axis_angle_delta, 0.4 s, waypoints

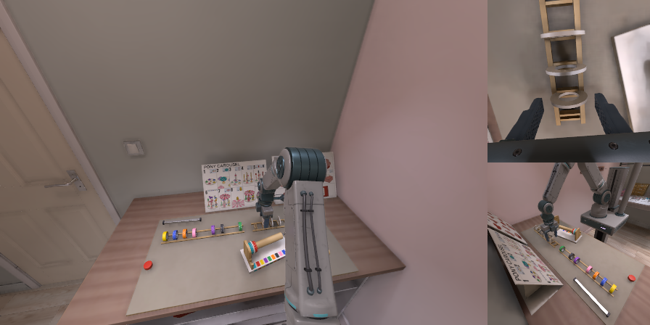R 565 -74 61, 0 0 -100, -100 2 0, 66. Base. Camera 13 134 739, 85 -16 -50, -18 -98 0

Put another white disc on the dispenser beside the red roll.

position: 0.0 0.1 -2.1; rotation: -0.12 -0.99 0.04 0.1
base: 0.0 0.0 0.0
